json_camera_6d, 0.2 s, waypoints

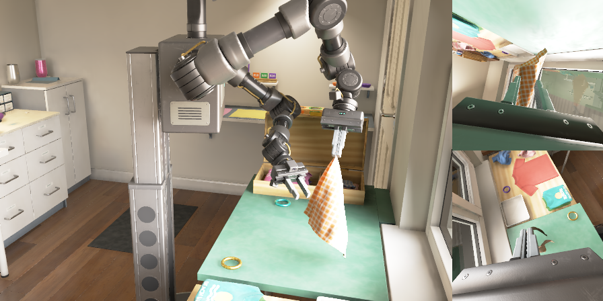R 305 4 1242, -24 93 -29, -92 -12 37, 2. L 240 139 1436, 32 65 -69, 93 -11 34, 30. Base. Camera 742, 1 -95 -31
{"right": {"position": [0.305, 0.004, 1.242], "rotation": [-0.305, -0.359, -0.882, -0.922, -0.120, 0.368], "gripper": 0.002}, "left": {"position": [0.240, 0.139, 1.436], "rotation": [-0.149, 0.750, 0.644, 0.934, -0.107, 0.340], "gripper": 0.030}, "base": [0.000, 0.000, 0.000]}

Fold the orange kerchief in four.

{"right": {"position": [0.305, 0.004, 1.242], "rotation": [-0.305, -0.359, -0.882, -0.922, -0.121, 0.368], "gripper": 0.003}, "left": {"position": [0.240, 0.139, 1.436], "rotation": [-0.149, 0.750, 0.645, 0.934, -0.107, 0.340], "gripper": 0.030}, "base": [0.000, 0.000, 0.000]}
